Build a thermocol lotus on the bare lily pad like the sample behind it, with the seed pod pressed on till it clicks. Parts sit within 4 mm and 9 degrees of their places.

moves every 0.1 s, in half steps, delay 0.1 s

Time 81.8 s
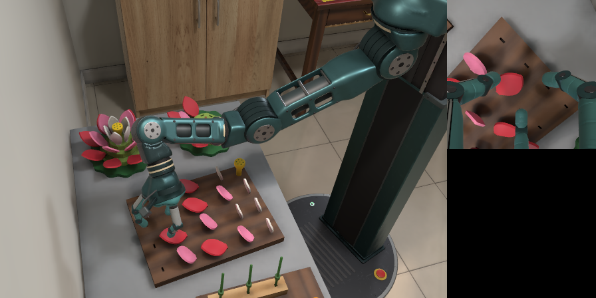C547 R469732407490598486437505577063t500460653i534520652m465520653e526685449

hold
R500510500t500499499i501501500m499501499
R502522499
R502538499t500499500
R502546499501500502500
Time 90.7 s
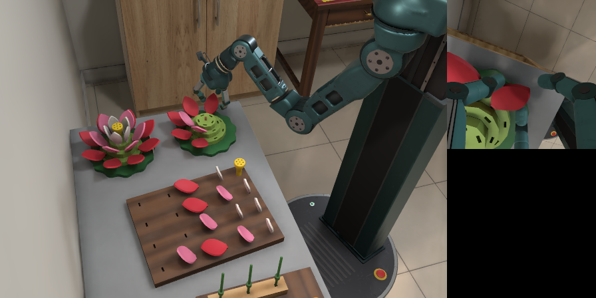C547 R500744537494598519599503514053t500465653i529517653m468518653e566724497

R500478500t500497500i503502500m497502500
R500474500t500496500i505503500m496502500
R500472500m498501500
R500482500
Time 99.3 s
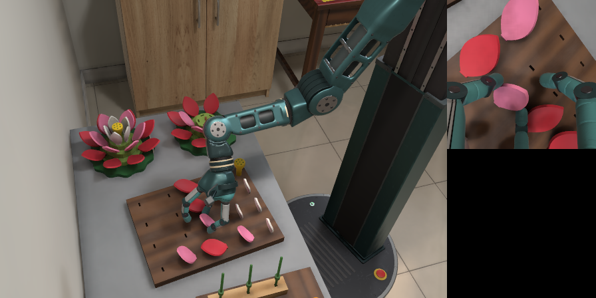C547 R494743417466590472434498575055t500464653i530517653m468519653e563673463

Rt500506498i495497498m508495497
hold
R503498501499500503500t500508498i495497499m509495498
R505498502496500508500
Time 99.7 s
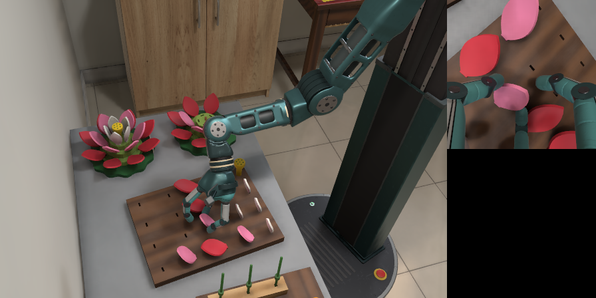C547 R494742417465590472434498575049t500465652i525515651m470518652e564673463

R505496502
R503494501499498503500m507496498
R500488500t500504499i502501500m505497498
R500480500500500500500t500503499i503502501m504498499
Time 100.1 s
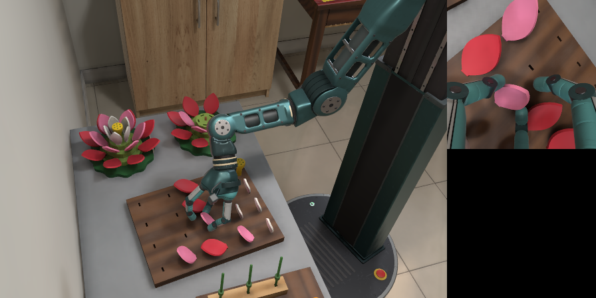C547 R495741417463588470434497575046t500467652i523514651m470517652e566674464

R500472500t500502499i504502501m503498499
R500466500i503502501
R500458506500502500500
R499452515500506500500t500505499i498499499m506497498
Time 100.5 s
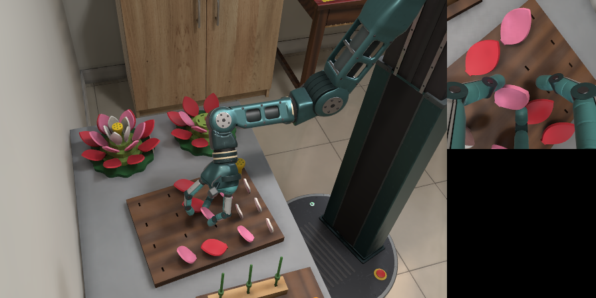C547 R495733418463588471434497575049t500466652i527516652m470517652e568675464

R495448540500514500500i496498499m507496498
R492446567500522500500t500506499
R491450590500530500500
R490456603500534500500t500504499i501500500m505497499
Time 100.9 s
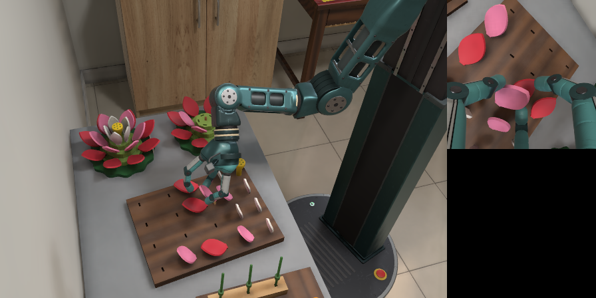C547 R493722432458588477447497585045t500468652i524514651m471517652e573677469

R488464610500538500500t500503499m504498499
R487472613500538500500t500502500i503502501m503498500
R487478613502538499500t500501500m502499500
R487482613502540499500i503502501
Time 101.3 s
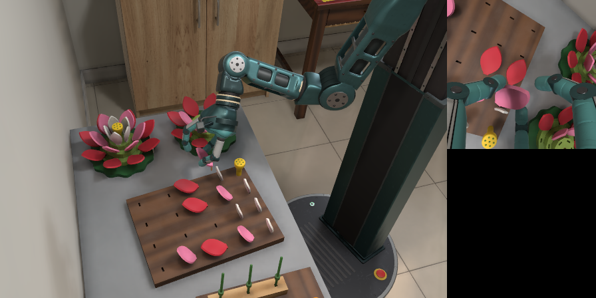C547 R490715457454588489473497596047t500467653i526515652m471517653e576678475

R485488615502540499500
R486492617500540500500
R485496615500540500500m501499499
R485500615502540499500t500501499
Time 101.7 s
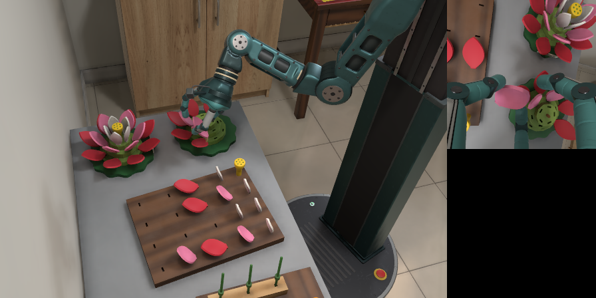C547 R487713483453588503503498600049t500467653i528516652m471517653e576678480

R485506615502538499500
R485514615502538499500
R487522608502536499500t500502499i499499499m504498499
R490528597502534499500t500505499i495497498m507496498
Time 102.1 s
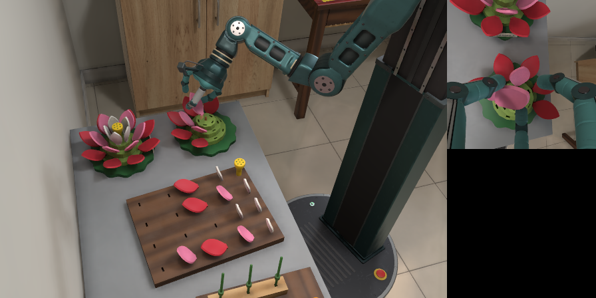C547 R484716508457589517531497595049t500467652i528516652m470517652e573676487

R490536580502528499500m508496498
R492542562501522502500t500505499
R494542542501514502500i499500500m506497499
R498542524502508499500t500503499i502501501m504498499
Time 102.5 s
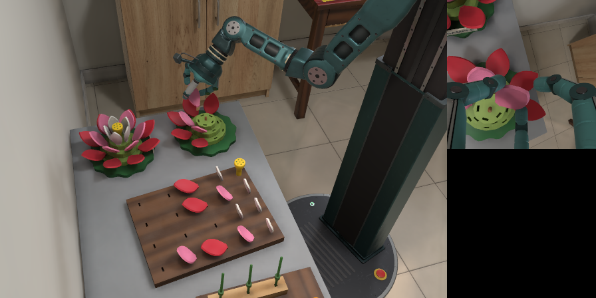C547 R482725523460589524547497588044t500468652i523513650m472516652e570674491

R500532511502504499500i503502501m503499499
R499522504t500502500m502499500
R500512500t500501500i503502501
Rm502499500
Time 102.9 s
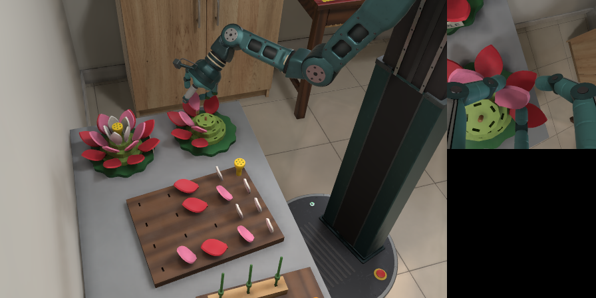C547 R482730525461589525549497587047t500468652i526515651m471517653e570674492

hold
Rt500501500
Ri501501500m501499499
R499504498500502500500
R497508499501502497500
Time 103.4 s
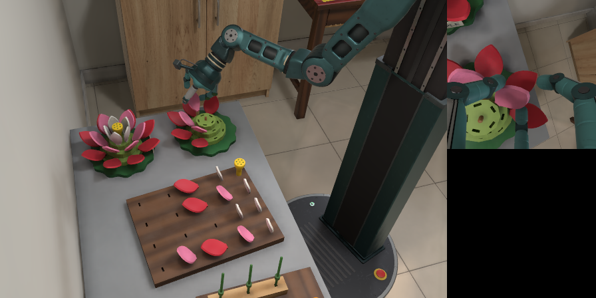C547 R482730525461589525549497587049t500467653i528516652m471517653e570674491

R499510498502502495500t500501500
R499510498t500502499i499500500m503498499
R500510500i498499500
R500508500t500503499m504498499
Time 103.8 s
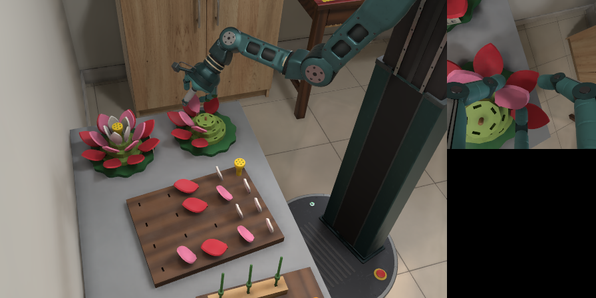C547 R482733524463589527550494587050t500467652i528516652m471517652e569674491

R500506500t500504499i497498499m505497499
R502506499m506497499
Rm505497499
R500502500t500503499i501500500m503498499
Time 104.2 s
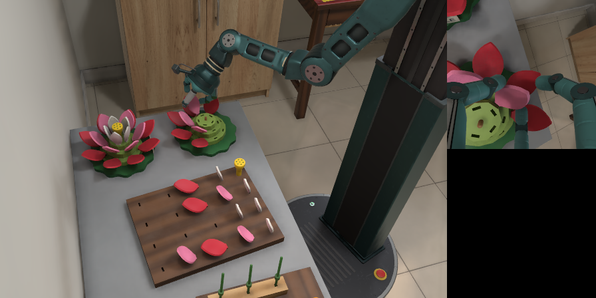C547 R482734524463589527550495587047t500468652i525515651m471517652e569674491

Rt500502500i502501501
Rm502499500
Rt500501500i502501501
R502504499m501499500
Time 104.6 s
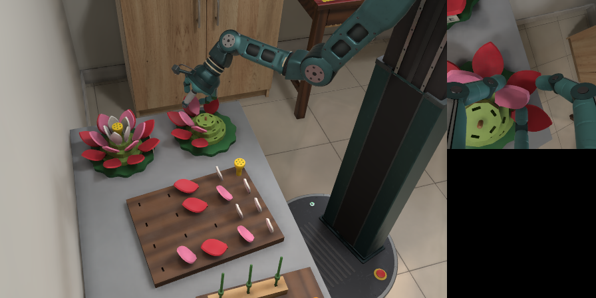C547 R482734524463589527550495587048t500467653i527515652m471517653e569674491

R502508499501500502500
R500510500
R500510500i501501500
hold
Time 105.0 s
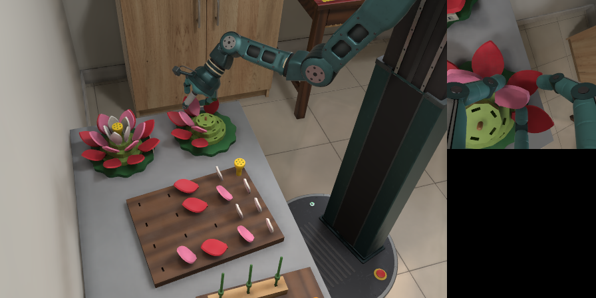C547 R482736524463589527550495586049t500467653i527516652m471517653e569674491

hold
R499502498
Rt500501500m501500500
R500498500t500499500m499500500
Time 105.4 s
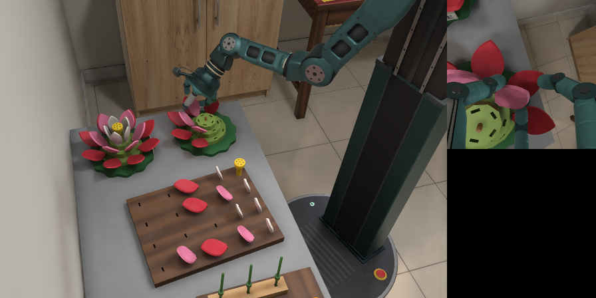C547 R482736524463589527550495587050t500467653i528516652m471517653e569674491

R500494500i501500500
R500484500t500498500i502501500m498501500
R501474497500498500500t500498500i503502500m498501500
R498462484500492500500t500496500i504502500m496502500
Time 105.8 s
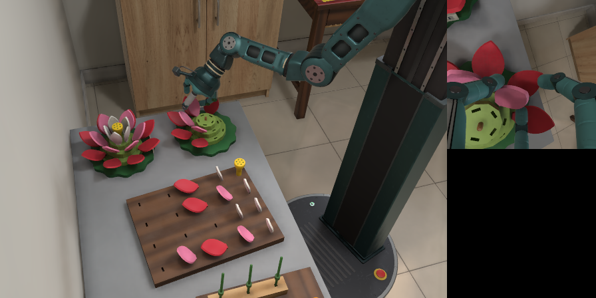C547 R482734524463589527550495587053t500465653i529517652m469518653e569674491

R496452465500484500500t500494500i505503500m495503500
R495452436503472501500
R493460409503462503500i503502500m498501499
R492470393503454503500
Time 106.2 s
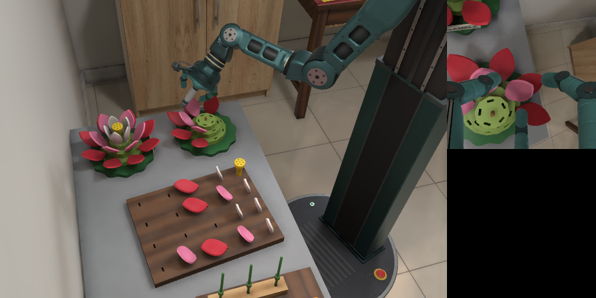C547 R481724514458588522535494593064t500459653i534520652m464521653e571675487

R490476387503450503500
R491486384503450501500
R491492384503450501500
R490498387503450503500
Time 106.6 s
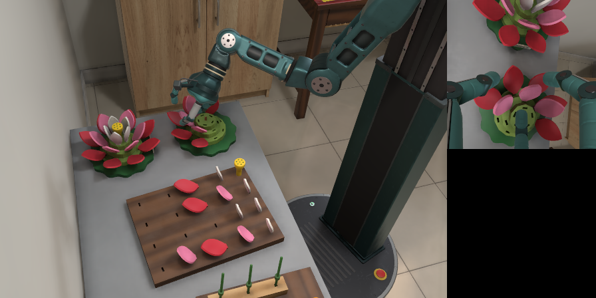C547 R479720488451587507499491600065t500459653i535520652m464521652e569676482

R490504387503450503500
R491510391503452501500
R493514401503456501500
R494520417503462501500
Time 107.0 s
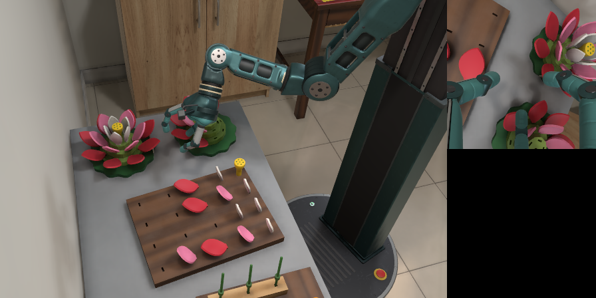C547 R477721463450586491463488592065t500459653i535520652m464521652e564674476

R495524432501470502500
R497528450501478502500
R497528467501484502500
R500526483
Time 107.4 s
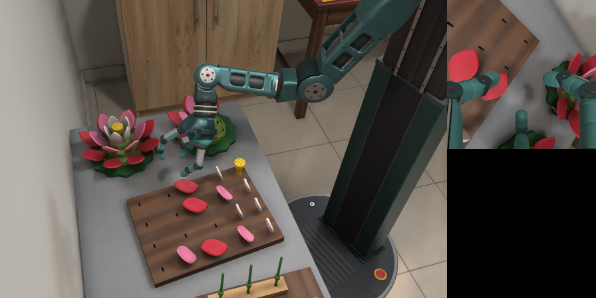C547 R476727449451586482445486582065t500459653i535520652m464521652e560672473

R500518494500496500500
R499508498
R500502500
hold
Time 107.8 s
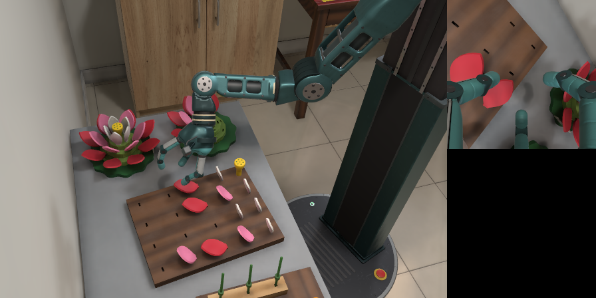C547 R476730448452585480442486580065t500459653i535520652m464521652e559672473

hold
R501510502
R503522501500502500500
R503536501
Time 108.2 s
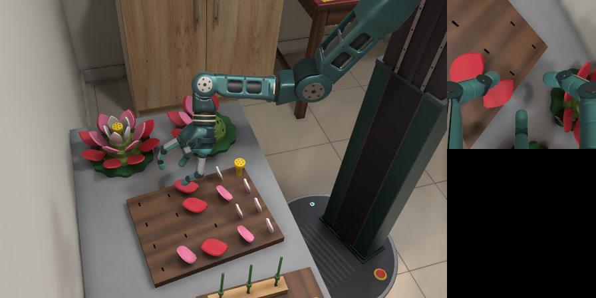C547 R476732448452585481442486581065t500459653i535520652m464521652e560672473

R503548501
R503546501
R503540501
R500528500
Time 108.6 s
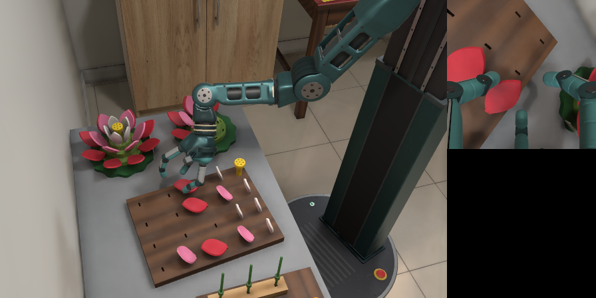C547 R477741448452585481443486581065t500459653i535520652m464521652e558671473

R500518500
hold
hold
R500500500
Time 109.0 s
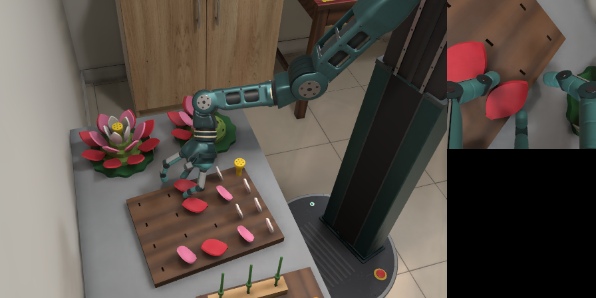C547 R477745448452585481443486581065t500459653i535520652m464521652e557670473

hold
Rt500503499i498499500m502499500
Rt500506499i496498500m504498500
Rt500505500
Rt500504500i496498500m504498500
